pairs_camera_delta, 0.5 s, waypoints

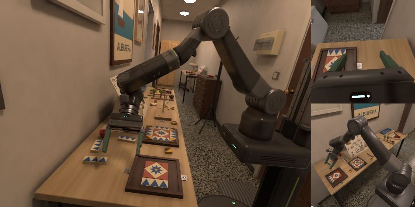R -110 150 512, -8 85 -52, -100 -10 0, 95. Camera 389, 9 -95 -29

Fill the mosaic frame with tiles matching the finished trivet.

position x=-94 y=+2 z=+45 rotation rx=-1.7 ry=-4.2 rz=-0.8
